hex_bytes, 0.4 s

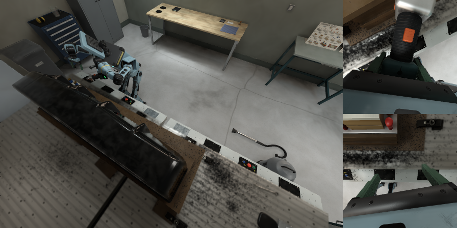R -1155 1017 1246, -15 95 -27, -95 -7 30, 110. L -867 1064 1151, -29 95 -11, -34 0 94, 70. Base. Camera 1383, 0 87 50, 100 -1 0

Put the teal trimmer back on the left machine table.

8037FE7FA800800800000800800800800800800744801A64806
